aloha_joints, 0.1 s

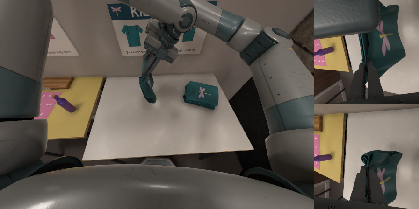R joints 91 17 -78 83 -76 74 62, 649 86 328, -4 53 -85, 5 -85 -53, 5. L joints 120 6 -115 99 115 -98 84, 529 78 328, -3 53 -85, 6 -84 -53, 6. Torso joints 751. Base. Head 3 56. Camera 129 -1 663, 55 3 -83, 5 -100 0
[2.096, 0.097, -2.012, 1.721, 2.015, -1.717, 1.474, 0.05, 1.583, 0.293, -1.353, 1.446, -1.327, 1.299, 1.079, 0.04, 0.751, 0.000, 0.000, 0.000, 0.052, 0.977]

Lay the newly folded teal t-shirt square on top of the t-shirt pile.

[2.101, 0.258, -2.004, 1.954, 1.965, -1.604, 1.551, 0.05, 1.610, 0.206, -1.423, 1.501, -1.398, 1.293, 1.233, 0.03, 0.751, 0.000, 0.000, 0.000, 0.053, 0.977]
